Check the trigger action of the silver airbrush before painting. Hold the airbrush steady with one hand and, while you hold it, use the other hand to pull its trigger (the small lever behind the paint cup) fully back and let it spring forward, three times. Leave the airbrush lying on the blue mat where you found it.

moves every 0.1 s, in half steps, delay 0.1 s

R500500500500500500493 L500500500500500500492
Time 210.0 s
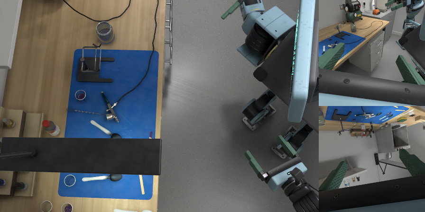C573 R529791430429535438567504426110e564840502 L565791312451523584587522544110e639838251

R475504487484512483500 L489508507507496497500
R438510467463530457487 L474522517516488489492
R418518455449542441500 L462532524524482484500
R415520451442548437494 L460534523525480485492
R419520453440552438500 L460534523525482485500
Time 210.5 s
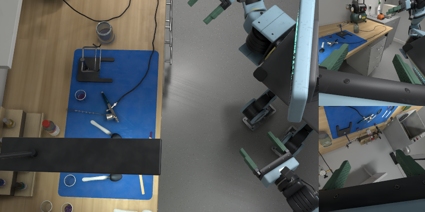C573 R515794423428542444542462417091e566832503 L559796316445516582583508554088e639842251

R421522452440554440493 L460532523526482483492
R429524452442556441500 L459532525526482483500
R433526452443558444493 L460534523524482484493
R437528453442560446500e460426469 L460534523524482484500
R440530452442562446493e456430464 L460534523525480485492
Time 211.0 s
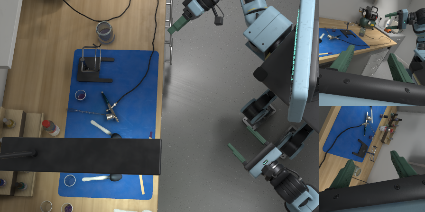C573 R493802408430556456461419457076e557806497 L547805323433506574571479567071e639848252

R445530452442562449500e452438459 L460534523525480485500
R447532452444564450494e451442454 L461534521524480484492
R451534454446568451500e453442450 L461536521524482484500
R454534453446570453493e458444446 L461534521525482485492
R454534453448572455500e463444442 L460536523526482483500
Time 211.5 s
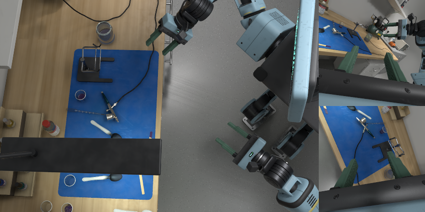C573 R479811395436569466423446534056e544789484 L537815329422501562555453570047e636849254

R455534454448572455493e466446437 L460538523525480482492
R458534454449574457500e468450434 L460536523525480482500
R458534454450576458493e467454431 L462536524525480485493
R458536454452578459500e466458425 L461538521525482485500
R458534454454580460494e468464422 L461536521525482485492
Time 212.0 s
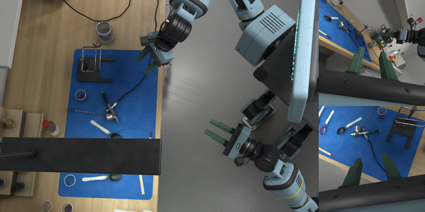C573 R467821383446580474460503592042e535775465 L526824336412500548534430563032e624866267

R459534452456580461500e459482424 L463538522525480485500
R457534451459582463500e452498429 L463538522524480484500
R455532451462584463500e445512429 L462538524525482482500
R455532451463584464500e445522432 L462538524526482483500
R452538452466582468500e448528431 L457542525523482486500
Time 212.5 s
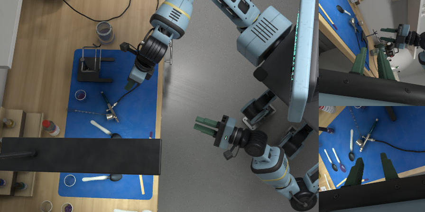C573 R455830370460589480542538582036e521775444 L516834342406505533512413547024e615880287

R450548451469580470500e448536431 L444548527517486487500
R457562460477560477500e455538443 L436548524512492491500e479522574
R467574473488532488500 L435544522e483530590
R481558486495512497500 L452532518e489524575
R491526495 L479514508
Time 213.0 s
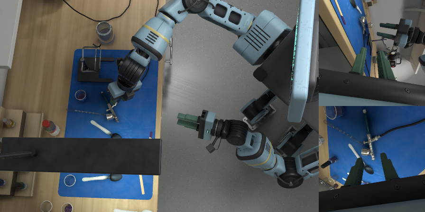C573 R445847361468593482580537547036e511784430 L500846348404508527503408539024e610887307

hold
hold
R497502505501500498500
R479520515506502490500
R460536527511502481500
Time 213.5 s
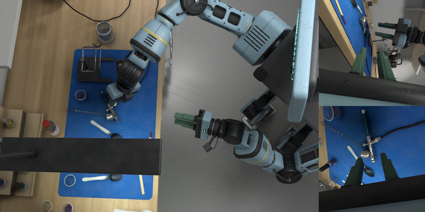C573 R443849362470594483581534547036e509785429 L500846348404508527503408540024e610887308

R451546534513500478500
R453546535512500479494
R461546526509500485500 L500500500
R473548514507500488492e476556469
R484542507e483540482
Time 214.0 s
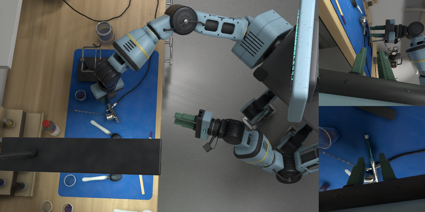C573 R432861370487599493586515549023e502799418 L500846348404508527503408540024e610887308

R492530502e493520496
R498512499e498504499
Re498500499
R500502500
R500502500500500500477
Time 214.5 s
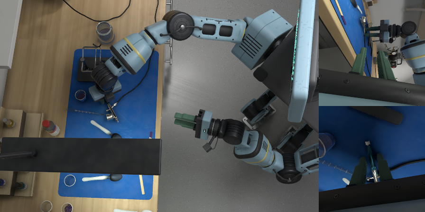C573 R431865370488599493586514549023e501802418 L500846348404508527504408540024e610887308

hold
hold
hold
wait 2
R498492499
R499480497
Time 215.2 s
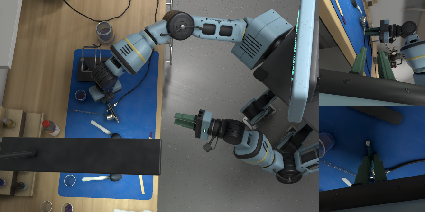C573 R431865370488599493586514549010e501802417 L500846348404508527503408540024e610887308

R509464494499498502500
R519458488499492502500
R526458483500480504500
R530464478499468506500
R534472474499456509500
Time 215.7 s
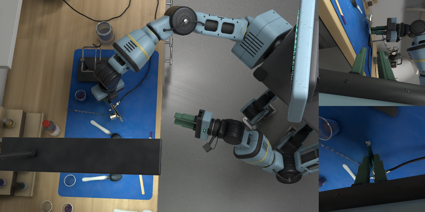C573 R436855366485598491577517561010e504795421 L500846348404508527503408539024e610887308

R538480472498450511500
R542484469498444511500
R544486470497440512500
R546486467499436513500
R547486465498434515500
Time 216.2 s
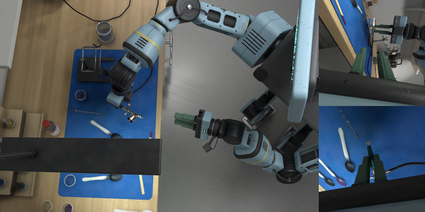C573 R448850358481596480532525591010e506792429 L500846348404508527503408540024e610887308

R550488465498432515500 L493500496
R550492465499430513500 L488502493503502499500
R549494466499432513500 L485502491
R549498466499434513500 L485504491501504498500
R546498470499436513500 L484502492501504498500
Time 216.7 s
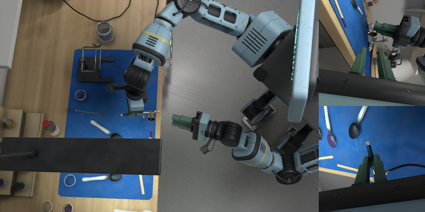C573 R461848348484593467467527591010e506793435 L497846346405508529504408538024e608886306

R544500470497440512500 L485502491503504499500
R541500471498446511500 L484504492
R538500476498452511500 L484502492501504498500
R531500479499460509500 L485502493501504498500
R526500483499468506500 L486502492
